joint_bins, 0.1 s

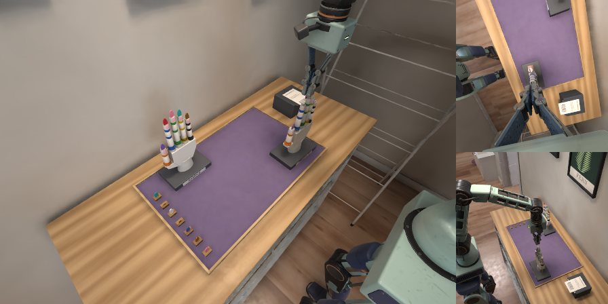R joints 17 13 -2 103 1 64 -106, 451 -138 298, 0 0 -100, 100 -5 0, 1. Torso joints 441. Base. Camera 219 416 658, 47 -47 -75, -71 -71 0

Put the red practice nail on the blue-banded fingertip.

128 128 128 128 128 128 128 0 128 128 128 128
